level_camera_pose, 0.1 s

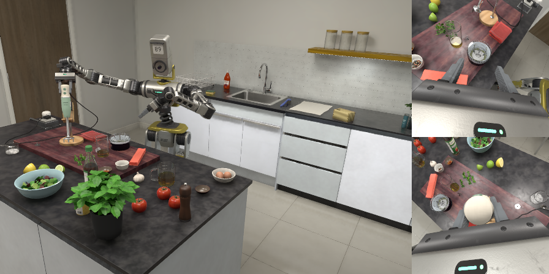R -826 473 1921, 15 75 -64, -97 0 -23, 44. L -355 574 1851, -76 64 8, 10 0 99, 71. Base. Camera 831, 1 36 93, 100 -3 0
R294618730515575436403500477044 L411643713424564508510500599071 B500500500

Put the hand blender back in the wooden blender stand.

R293619734517569430403500476034 L412643713424564508510500599071
